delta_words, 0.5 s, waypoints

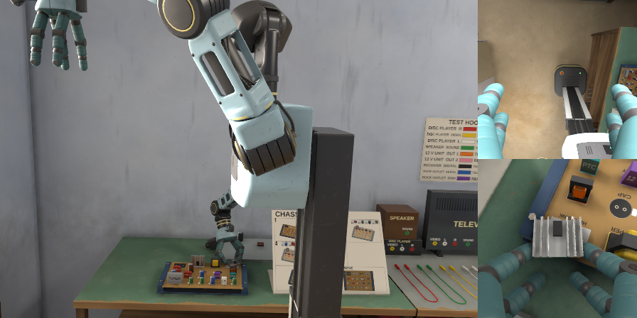R -9 665 1491, 23 84 -50, -92 3 -38, 46, tips 18 -31 131, 19 31 131, -19 22 130, -19 -22 130. L -338 -48 768, 0 100 0, -4 0 100, 112, tips 19 66 131, 19 -66 131, -19 -66 131, -19 66 131. Base. Camera 702, 1 17 99, 100 -3 0

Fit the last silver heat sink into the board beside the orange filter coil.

R up 5 away 1 tipaway 1 close 14t500502499i500496499m500505500r500495500 L right 0 B500500500
